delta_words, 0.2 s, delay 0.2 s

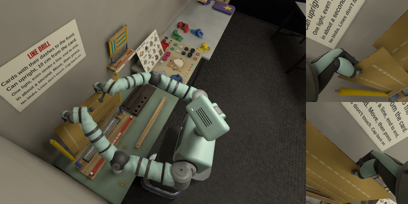R -251 886 621, -14 98 12, -75 -19 63, 0, tips 12 34 104, 18 43 106, 2 45 106. L -367 877 414, -15 99 -4, 90 12 -43, 0, tips 11 -33 104, 18 -40 105, 4 -45 106. Base. Camera 1481, 8 84 54, 100 -10 0

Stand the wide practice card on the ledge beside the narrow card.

R down 4 away 1 tipaway 0t504528485i497478488m502490495 L right 5 up 2 away 4 ccw 6 tipleft 3t509468481i497522487m500512493 B500500500
